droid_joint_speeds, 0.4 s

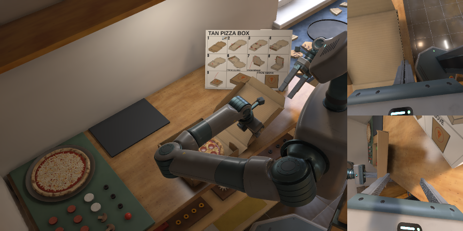R joints 106 115 -127 115 -53 60 3, 318 -461 92, 27 72 -64, -23 -60 -77, 108. L joints 69 6 -92 118 -111 70 2, 338 -180 67, -15 -41 -90, -94 34 0, 2. Torso joints 715. Base. Camera -31 844 1279, 44 -55 -71, -83 -55 -9

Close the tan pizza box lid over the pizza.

[0.29, -0.37, -0.67, -0.10, 0.69, -0.41, -0.52, 0.15, -0.24, 0.48, 0.16, 0.10, 0.22, -0.64, -0.56, 1.00, 0.001, 0.000, 0.000, 0.000]
